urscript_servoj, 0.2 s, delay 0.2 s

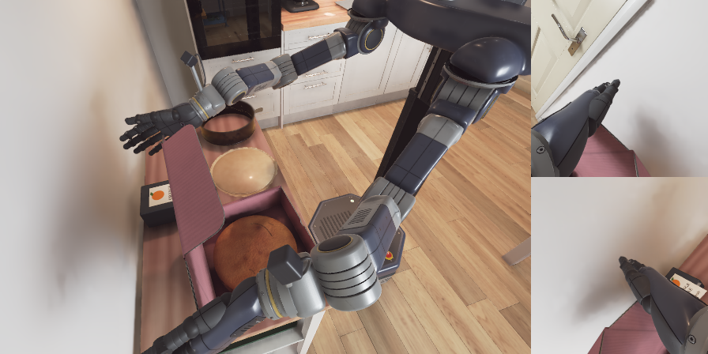R joints -5 78 -54 46 18 -42 137, 782 108 337, 57 81 -16, 75 -59 -30, 30, tips 56 104 74, 27 143 97, 4 153 102, -18 145 97, -40 123 85. L joints 29 67 8 51 39 -61 55, 751 434 338, 71 -68 -16, -62 -72 30, 30, tips 56 -104 74, 27 -144 97, 5 -154 102, -18 -144 98, -40 -123 85. Torso joints 574. Base. Camera 641 588 694, -16 -66 -74, -96 28 -4
servoj([-0.0944, 1.3624, -0.9468, 0.8084, 0.3119, -0.7303, 2.3924]) # right
rq_move(176) # right
set_thumb([0.056, 0.104, 0.074]) # right
set_index([0.027, 0.143, 0.097]) # right
set_middle([0.004, 0.153, 0.102]) # right
set_ring([-0.018, 0.145, 0.097]) # right
set_little([-0.040, 0.123, 0.085]) # right
servoj([0.5026, 1.1706, 0.1436, 0.8854, 0.6756, -1.0700, 0.9629]) # left
rq_move(176) # left
set_thumb([0.056, -0.104, 0.074]) # left
set_index([0.027, -0.144, 0.097]) # left
set_middle([0.005, -0.154, 0.102]) # left
set_ring([-0.018, -0.144, 0.098]) # left
set_little([-0.040, -0.123, 0.085]) # left
set_torso([0.574])
set_base([0.000, 0.000, 0.0000])

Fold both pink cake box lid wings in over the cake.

servoj([-0.1336, 1.3694, -0.9436, 0.7884, 0.2821, -0.7418, 2.4181]) # right
rq_move(177) # right
set_middle([0.004, 0.153, 0.103]) # right
set_ring([-0.018, 0.146, 0.096]) # right
set_little([-0.040, 0.122, 0.086]) # right
servoj([0.4756, 1.1396, 0.1350, 0.9481, 0.6505, -1.0757, 1.0078]) # left
set_thumb([0.056, -0.104, 0.075]) # left
set_ring([-0.017, -0.145, 0.097]) # left
